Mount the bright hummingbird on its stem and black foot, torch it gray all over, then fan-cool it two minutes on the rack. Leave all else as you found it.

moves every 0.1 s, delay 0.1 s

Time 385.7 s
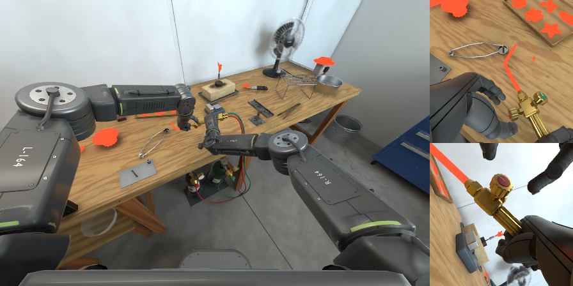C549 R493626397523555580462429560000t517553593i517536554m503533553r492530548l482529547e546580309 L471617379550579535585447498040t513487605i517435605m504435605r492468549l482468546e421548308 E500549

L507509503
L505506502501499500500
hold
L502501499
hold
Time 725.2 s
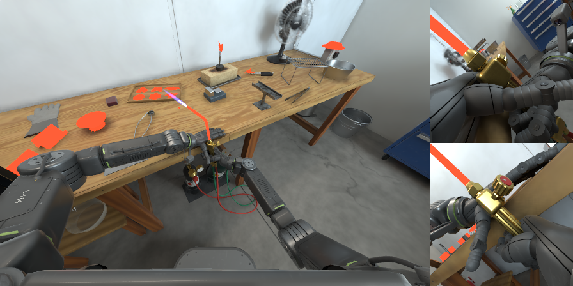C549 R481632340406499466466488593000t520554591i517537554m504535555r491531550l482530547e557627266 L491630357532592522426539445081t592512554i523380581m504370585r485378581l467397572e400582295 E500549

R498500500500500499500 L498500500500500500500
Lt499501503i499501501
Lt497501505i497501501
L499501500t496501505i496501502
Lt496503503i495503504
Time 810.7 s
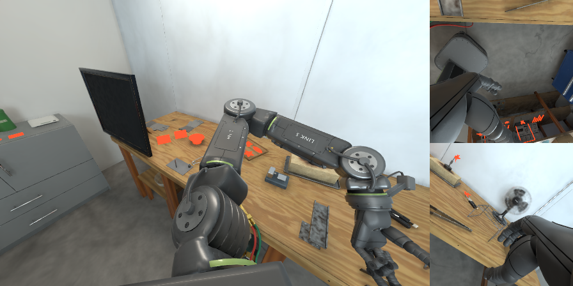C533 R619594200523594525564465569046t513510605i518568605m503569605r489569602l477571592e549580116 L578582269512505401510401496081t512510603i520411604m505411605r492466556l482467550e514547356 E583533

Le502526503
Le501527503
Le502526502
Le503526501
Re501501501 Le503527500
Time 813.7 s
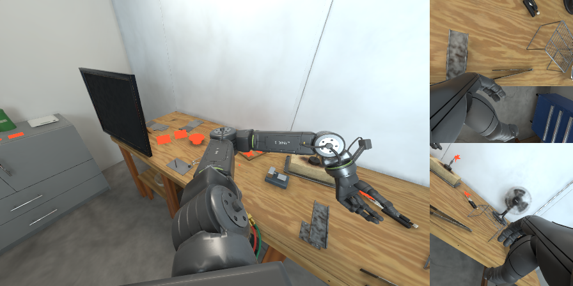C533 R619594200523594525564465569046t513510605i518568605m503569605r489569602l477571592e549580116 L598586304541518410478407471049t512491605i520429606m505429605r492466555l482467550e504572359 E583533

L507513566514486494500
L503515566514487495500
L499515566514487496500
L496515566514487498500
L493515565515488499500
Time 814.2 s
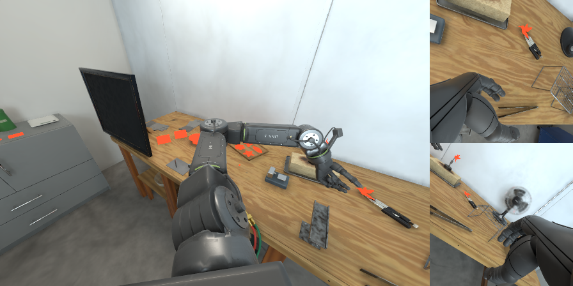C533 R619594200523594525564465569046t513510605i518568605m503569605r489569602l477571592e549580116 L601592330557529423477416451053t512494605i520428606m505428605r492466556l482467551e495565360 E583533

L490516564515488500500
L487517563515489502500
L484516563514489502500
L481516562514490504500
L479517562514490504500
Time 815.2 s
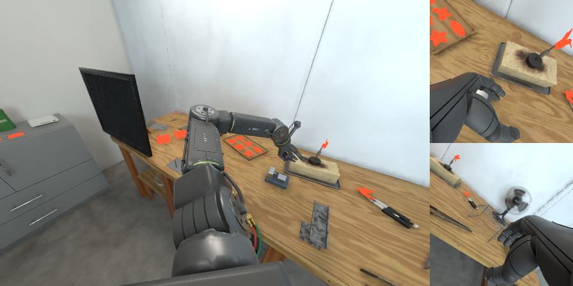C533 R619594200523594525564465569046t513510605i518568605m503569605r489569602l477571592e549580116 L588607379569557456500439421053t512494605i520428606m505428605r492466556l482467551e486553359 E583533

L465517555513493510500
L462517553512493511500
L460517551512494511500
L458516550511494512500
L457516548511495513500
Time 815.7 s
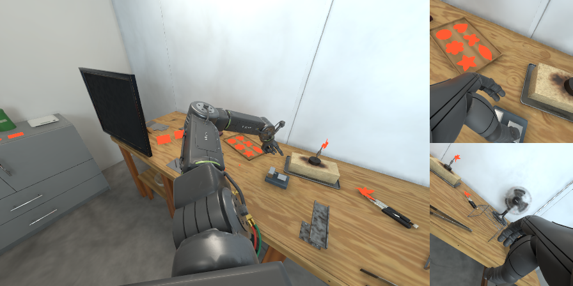C533 R619594200523594525564465569046t513510605i518568605m503569605r489569602l477571592e549580116 L574614400564572472514453413053t512494605i520428606m505428605r492466556l482467551e485550358 E583533

L455515547511495514500
L453516545511496514500
L451515543510497515500
L449515541509497516500
L447514539508497516500
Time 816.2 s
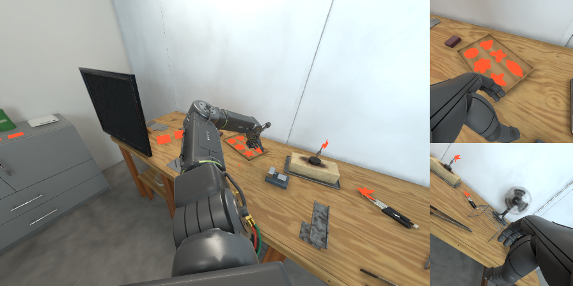C533 R619594200523594525564465569046t513510605i518568605m503569605r489569602l477571592e549580116 L557621419551585486526469409053t512494605i520428606m505428605r492466556l482467551e485550358 E583533

L446514537508497517500
L445513535507498518500
L443512533506498519500
L441511531505499519500
L440510528505499519500
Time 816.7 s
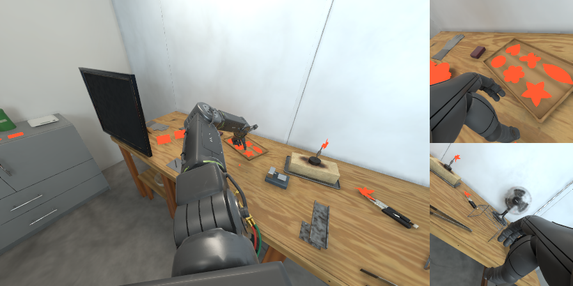C533 R619594200523594525564466569046t513510605i518568605m503569605r489569602l477571592e549580116 L535626433531595495534484407053t512494605i520428606m505428605r492466556l482467551e486552359 E583533

L439510525504500520500
L439508523503500520500
L446506518502500518500
L456504513501500514500
L472503507501500510500
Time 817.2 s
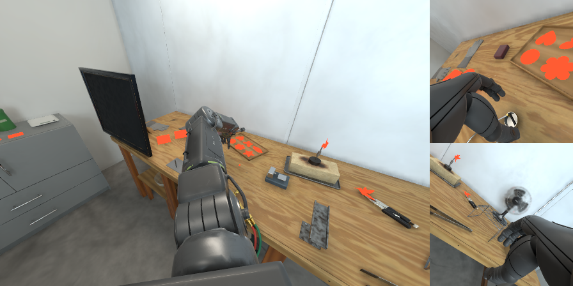C533 R619594200523594525564466569046t513510605i518568605m503569605r489569602l477571592e549580116 L513630443507600499537497407053t512494605i520428606m505428605r492466556l482467551e487555359 E583533

L485501503
hold
hold
hold
hold
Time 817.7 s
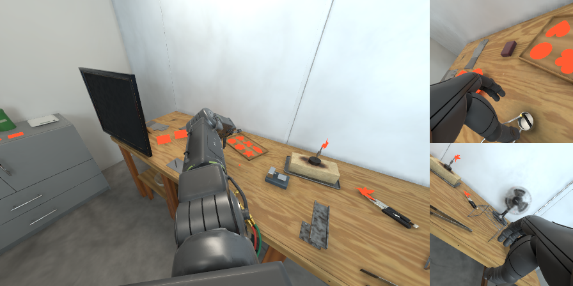C533 R619594200523594525564466569046t513510605i518568605m503569605r489569602l477571592e549580116 L507631445500600500537500407053t512494605i520428606m505428605r492466556l482467551e488556359 E583533

hold
Le495505500
hold
Le492509500
hold
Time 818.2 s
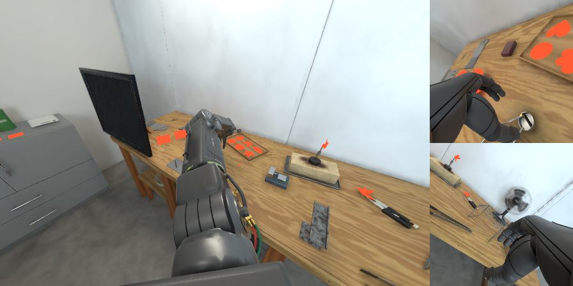C533 R619594200523594525564466569046t513510605i518568605m503569605r489569602l477571592e549580116 L507631445500600500537500407053t512494605i520428606m505428605r492466556l482467551e487557359 E583533

L500499499e493509500
Re501500501 Le494509500
hold
Re500498500 Le495509500
L500498499
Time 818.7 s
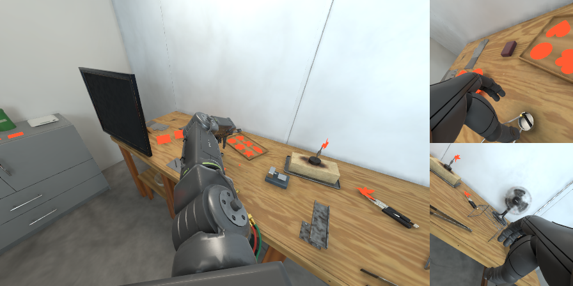C533 R619593200523594525564466569046t513510605i518568605m503569605r489569602l477571592e549580116 L507631445500600499537500407053t512494605i520428606m505428605r492466556l482467551e484560359 E583533

Re500498500 Le495510499
hold
Le496512499
L500498500
Re500499500 Le495513499
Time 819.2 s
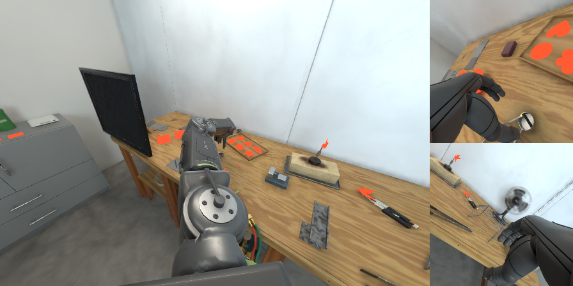C533 R619594200523594525564466569046t513510605i518568605m503569605r489569602l477571592e549579116 L507631445500600499537500407053t512494605i520428606m505428605r492466556l482467551e482563359 E583533

Le496515498
hold
Le496516497
Le497518498
L500498499e497522497
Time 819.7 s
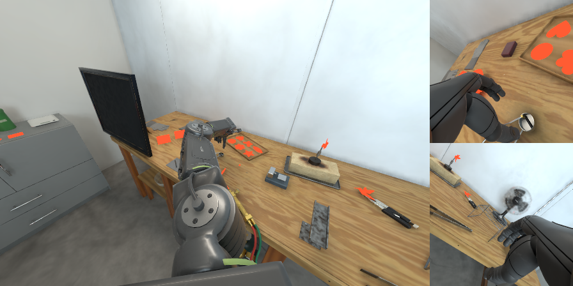C533 R619594200523594525564466569046t513510605i518568605m503569605r489569602l477571592e549579116 L507631445500600499537499407053t512494605i520428606m505428605r492466556l482467551e481568358 E583533

Le498524496
Le499527494
Le502527495
Le504529493
Le506524495
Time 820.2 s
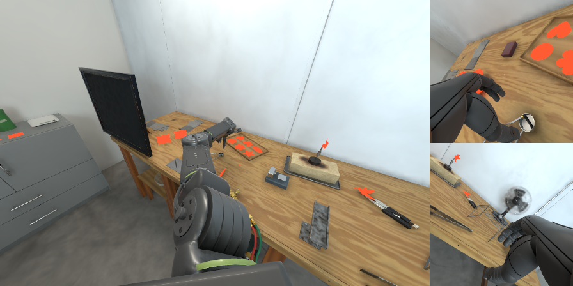C533 R619594200523594525564466569046t513510605i518568605m503569605r489569602l477571592e549579116 L507631445500600499537499407053t512494605i520428606m505428605r492466556l482467551e480579356 E583533

hold
hold
hold
hold
hold
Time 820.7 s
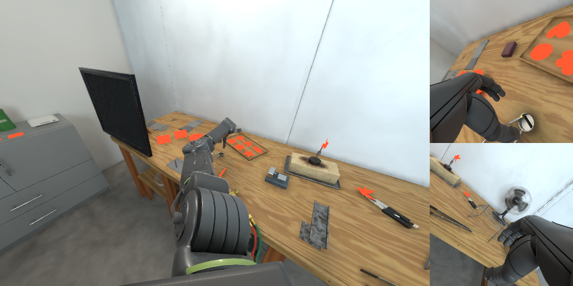C533 R619594200523594525564466569046t513510605i518568605m503569605r489569602l477571592e549579116 L507631445500600499537499407053t512494605i520428606m505428605r492466556l482467551e481583355 E583533

L499507498501498500500
L498516497501497500500e500501500
L497526497501496500500e503502500
L497531497501495499500e506510497
L497532498e512521495
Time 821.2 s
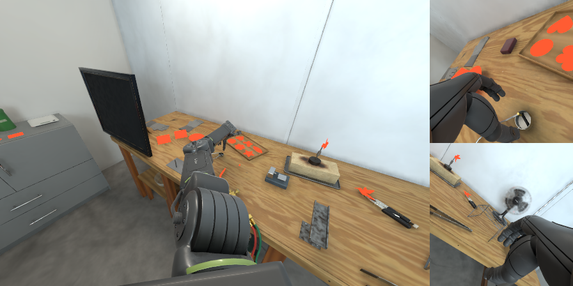C533 R619594200523594525564466569046t513510605i518568605m503569605r489569602l477571592e549579116 L507636444500600500540500408053t512494605i520428606m505428605r492466556l482467551e481584355 E583533

L498531498e515527493
L499527498e515524492
L500522497e512519494
L500516497501500500500
L499512497
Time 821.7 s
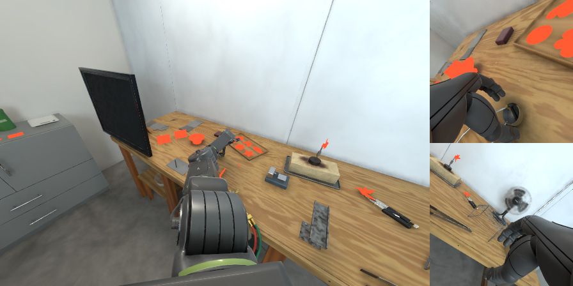C533 R619594200523594525564466569046t513510605i518568605m503569605r489569602l477571592e549579116 L506647444501600500542500409053t512494605i520428606m505428605r492466556l482467551e486591353 E583533

hold
hold
hold
hold
hold
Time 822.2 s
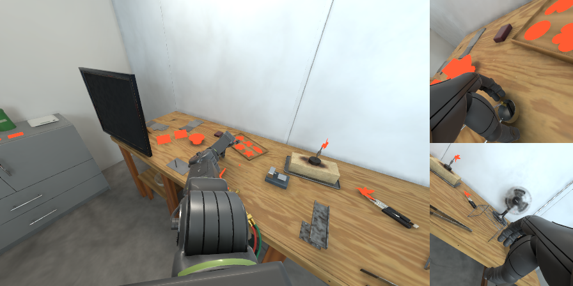C533 R619594200523594525564466569046t513510605i518568605m503569605r489569602l477571592e549579116 L506650443501600501542500409053t512494605i520428606m505428605r492466556l482467551e487593352 E583533

hold
Lt500497500i500502500m500503500
Lt500495500i500504500m500505500
Li500504500m500505500
Lt500496500i500504500m500505500
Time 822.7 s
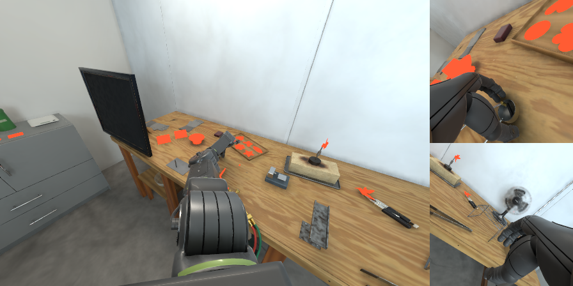C533 R619594200523594525564466569046t513510605i518568605m503569605r489569602l477571592e549579116 L506650443501600501542501409046t512490605i520431606m505432605r492466556l482467551e487593352 E583533

Lt500496500i500505500m500505500
Lt500496500i500505500m500505500
Lt500496500i500505500m500505500
Lt500496500i500506500m500505500
Lt500496500i500506500m500505500
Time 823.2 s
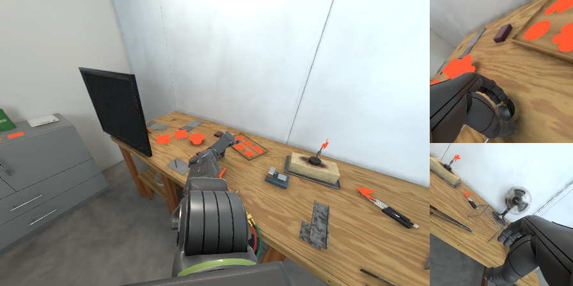C533 R619594200523594525564466569046t513510605i518568605m503569605r489569602l477571592e549579116 L506650443501600501542501409034t513485605i520438606m505439605r492466556l482467551e487593352 E583533

Lt500495500i500506500m500505500
Lt500500499i500501500m500503500
Lt501489498i500505499m500504499r500500499l500500499
Lt502479494i499510497m500508496r500500497l501500498
Lt503471491i498514496m499512495
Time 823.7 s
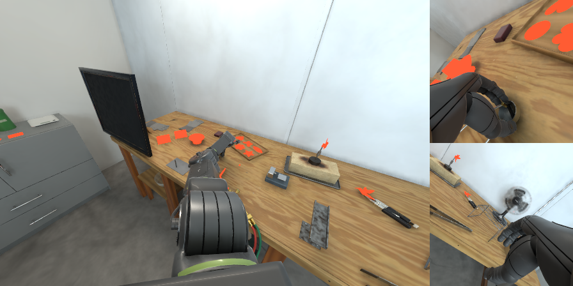C533 R619594200523594525564466569046t513510605i518568605m503569605r489569602l477571592e549579116 L506650443500600501542501409028t513483604i520442606m505443605r492466555l482467550e487593352 E583533

Lt503473492r500500498l501500498
Lt503473491i498515495m499513495r500500498l501500498
Lm500512495r500500498
Lr500500498l500500498
hold
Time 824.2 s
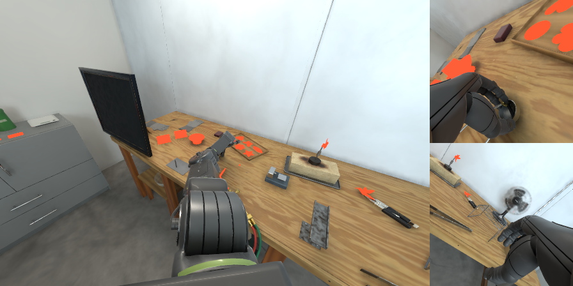C533 R619594200523594525564466569046t513510605i518568605m503569605r489569602l477571592e549579116 L506650443501600501542501409026t513481604i520442606m504444605r492466552l483467547e487593352 E583533

Li498516495r500500498l500500498
hold
Lr500500498l500499498
hold
L499495500501500498500
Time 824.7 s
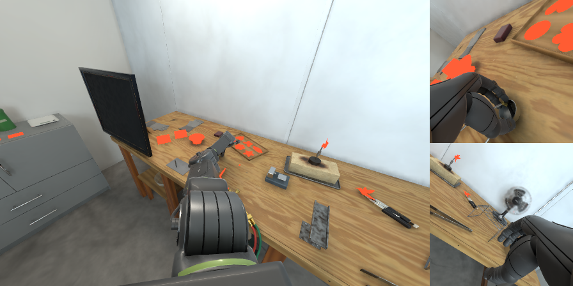C533 R619594200523594525564466569046t513510605i518568605m503569605r489569602l477571592e549579116 L506650443501600501542501409026t513481604i521442605m504444605r492466549l482467544e487593352 E583533

L499487500502500495500r500499499l500499499
L499476499504500490500e473493498
L498465496507500485500e458491495
L497457494509501481500e449490491
L497454492510501479500i497516495r500499499e451496487
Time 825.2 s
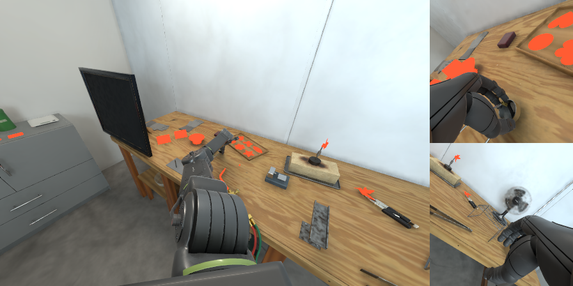C533 R619594200523594525564466569046t513510605i518568605m503569605r489569602l477571592e549579116 L506643443511599506542500409026t513481604i521442605m505444605r492465548l482465543e480592352 E583533

L496453492510501478500e458503483
L496454492510501477500e466510481
L495456492510501477500e472514480
L494458491510501477500e476517479
L494458491510502477500e480517479
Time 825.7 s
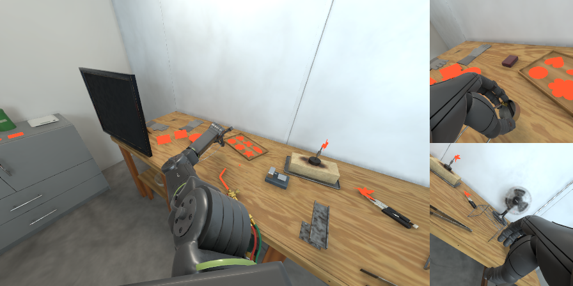C533 R619594200523594525564466569046t513510605i518568605m503569605r489569602l477571592e549579116 L507626441539590518541500409026t513481604i521442605m505444605r492465547l482465543e464593346 E583533

L494459490510503477500e483517480
L494459490510504477500e486516481
L495458489510505477500e488515482
L495456487509506477500e490513484
L497452484508508477500e491511486
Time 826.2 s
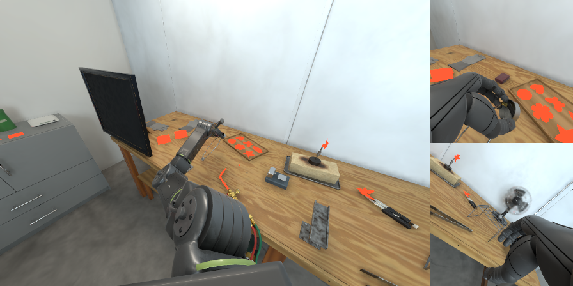C533 R619594200523594525564466569046t513510605i518568605m503569605r489569602l477571592e549579116 L506610438565571526537500407026t513481604i521442605m505444605r492465547l482465543e458599339 E583533

L501450479507510479500e493509488
L509449474506511481500e495507491
L519452469505512485500e497506493
L530458464503512489500e499504496
L538463461502511494500e500502499
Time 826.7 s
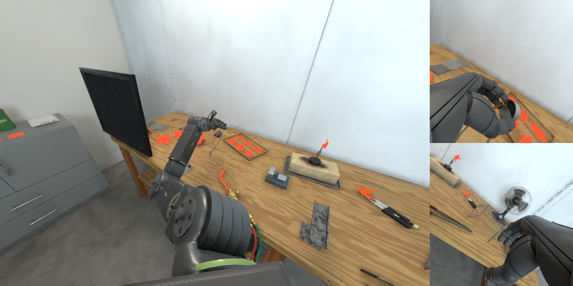C533 R619594200523594525564466569046t513510605i518568605m503569605r489569602l477571592e550579116 L509591430584550522525500403026t513481604i521442605m505444605r492465547l482465543e455603334 E583533

L543469460501511497500e502500502
L545472459500510499500e503497504
L547473459500510499500e505495507
L547474459500511500500e506493509
L548475459500511500500e508492512
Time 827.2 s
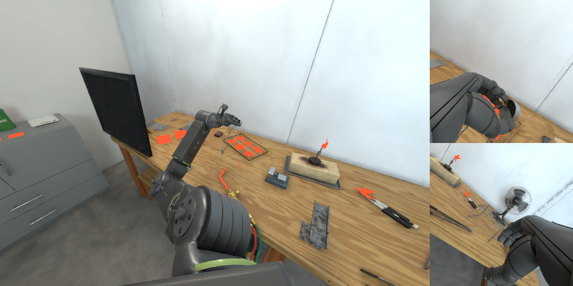C533 R619594200523594525564466569046t513510605i518568605m503569605r489569602l477571592e549579116 L526579414588547511512501401026t513481604i521442605m504444605r492465547l482465543e456603335 E583533

L548477459500513500500e509490514
L549479459500514500500e511490515
L549481459500517500500e513488516
L550483459500519500500i497517494r499499500e514487517
L550485459500521500500e516486518
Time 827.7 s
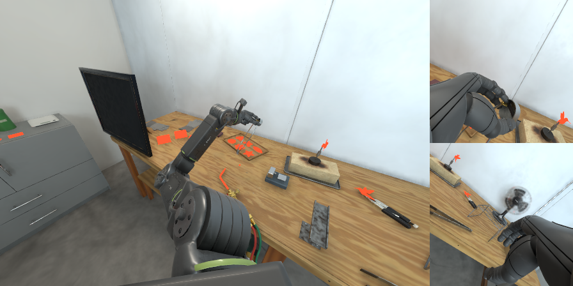C533 R619594200523594525564466569046t513510605i518568605m503569605r489569602l477571592e549579116 L545571399588547495494501400026t513481604i521442605m504444605r492465547l482465543e459599340 E583533

L550488459500523500500e517484518
L551489459500524500500e520483519
L551489459500525500500e521480520
L551489459500525500500e524478521
L552489460500525500500e526475521
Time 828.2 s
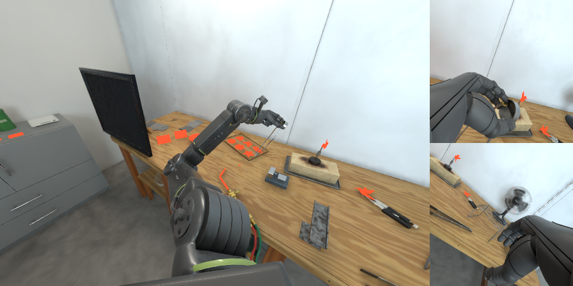C533 R619594200523594525564466569046t513510605i518568605m503569605r489569602l477571592e549579116 L565566383583547469465501407026t512481604i521442605m504444605r491464547l482465543e466593347 E583533

L552489460500525500500e528472521
L552490460500525500500e529468520
L552489460500524500500e530460520
L552489460500524500500e532452519
L553490459500524500500
